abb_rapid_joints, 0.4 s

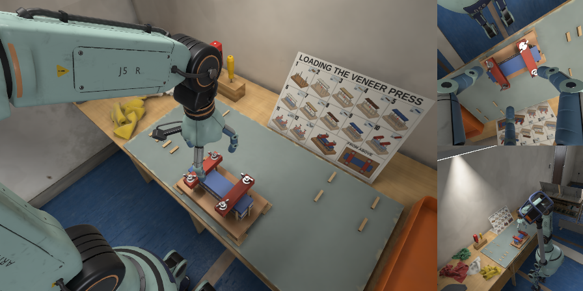R joints 2 -12 122 0 62 -31, 305 -14 277, -1 0 -100, 88 47 -1, 103, tips 0 -60 147, 52 30 147, -51 30 147. Torso joints 262. Base. Camera 91 -270 741, 43 43 -79, 64 -76 -7
MoveAbsJ [2.5,-12.0,122.2,0.2,61.7,-30.7], vmax, fine, tool0;
g_MoveTo 103.2;
Set_thumb [0.0,-59.8,146.7];
Set_index [51.6,29.9,146.9];
Set_middle [-51.4,29.7,146.8];
Set_torso [261.5];
Set_base [0.0,0.0,0.0];

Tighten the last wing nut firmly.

Stop;
